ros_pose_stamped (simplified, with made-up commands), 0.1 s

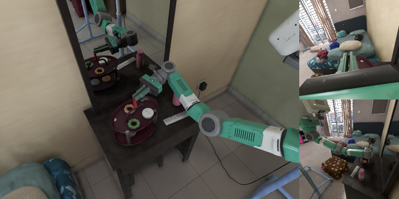R 593 304 259, -23 97 -12, 97 23 -1, 7. Base. Camera 73 566 908, 55 -36 -75, -53 -85 1
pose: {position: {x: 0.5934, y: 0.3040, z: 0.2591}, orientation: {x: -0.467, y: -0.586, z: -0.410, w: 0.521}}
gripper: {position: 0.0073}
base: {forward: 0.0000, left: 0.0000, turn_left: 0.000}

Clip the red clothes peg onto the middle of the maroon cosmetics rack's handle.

pose: {position: {x: 0.5932, y: 0.3039, z: 0.2580}, orientation: {x: -0.467, y: -0.586, z: -0.409, w: 0.521}}
gripper: {position: 0.0045}
